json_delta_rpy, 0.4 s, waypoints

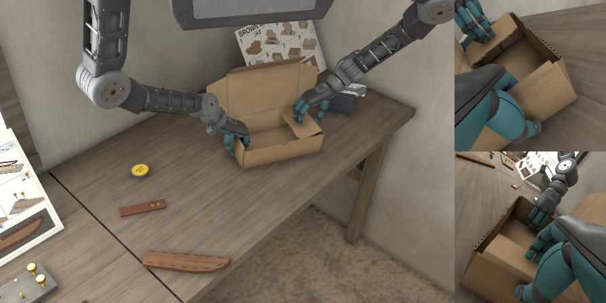R 209 -285 79, -3 22 -97, -10 97 22, 43, tips 15 18 124, 21 74 125, 4 76 125, -13 73 121. L 176 -36 16, 1 0 -100, -10 100 0, 5, tips 16 -36 124, 21 -55 124, 4 -57 124, -12 -55 121. Base. Camera -913 240 966, 74 -17 -65, -21 -98 1

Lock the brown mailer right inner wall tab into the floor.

{"right": {"position": {"x": -0.7, "y": 3.8, "z": -7.8}, "rotation": {"roll": -5.8, "pitch": -0.6, "yaw": 0.0}, "grip": 0.59, "thumb": {"thumb_x": -0.6, "thumb_y": -7.6, "thumb_z": 0.1}, "index": {"index_x": 0.0, "index_y": 8.0, "index_z": 0.0}, "middle": {"middle_x": 0.0, "middle_y": 6.0, "middle_z": 0.0}, "ring": {"ring_x": 0.0, "ring_y": 9.0, "ring_z": 0.0}}, "left": {"position": {"x": -0.9, "y": 1.4, "z": -5.0}, "rotation": {"roll": 0.3, "pitch": 0.0, "yaw": -0.1}, "grip": 0.00, "thumb": {"thumb_x": -0.6, "thumb_y": -15.5, "thumb_z": -5.9}, "index": {"index_x": -0.8, "index_y": 7.9, "index_z": -3.0}, "middle": {"middle_x": 0.0, "middle_y": -0.9, "middle_z": -0.1}, "ring": {"ring_x": 0.0, "ring_y": 0.0, "ring_z": 1.0}}}
